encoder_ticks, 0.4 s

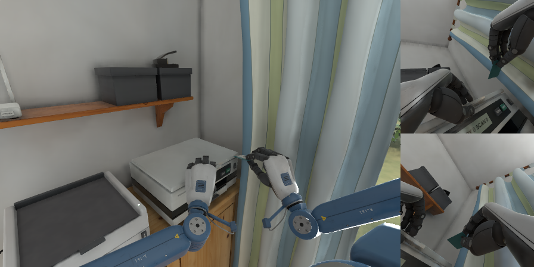R joints 54 122 -101 136 -72 -83 149, 440 -688 240, 90 -41 -13, 12 -6 99, 0, tips 22 59 176, 30 76 178, 6 75 178, -17 71 173, -39 74 155. L joints 69 -16 -95 86 -43 -53 104, 563 -575 180, 57 -75 -34, -20 27 -94, 12, tips 22 -54 177, 30 -84 179, 6 -90 178, -18 -87 173, -39 -82 155. Torso joints 790. Camera 121 -74 586, 67 -67 -33, -71 -71 0
2658,3440,898,3598,1226,1106,3743,0,22,59,176,30,76,178,6,75,178,-17,71,173,-39,74,155,2830,1862,963,3026,1559,1442,3233,12,22,-54,177,30,-84,179,6,-90,178,-18,-87,173,-39,-82,155,790

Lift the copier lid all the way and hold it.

2658,3440,898,3598,1226,1107,3744,0,23,74,171,29,67,174,6,69,175,-17,72,173,-39,74,155,2829,1862,963,3026,1560,1442,3234,0,22,-64,173,30,-78,177,6,-87,177,-18,-85,172,-39,-83,155,790
